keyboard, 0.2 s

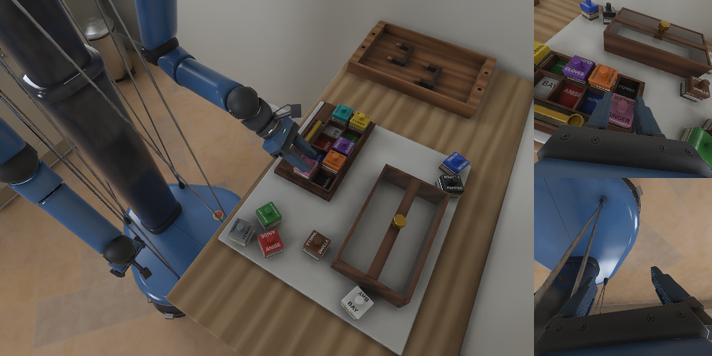R -459 1029 319, -25 95 17, -46 4 -89, 94. L 98 684 472, 72 63 -29, -38 0 -93, 39. Base. Camera 1568, -1 85 52, 100 1 0

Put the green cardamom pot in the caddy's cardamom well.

L> z3
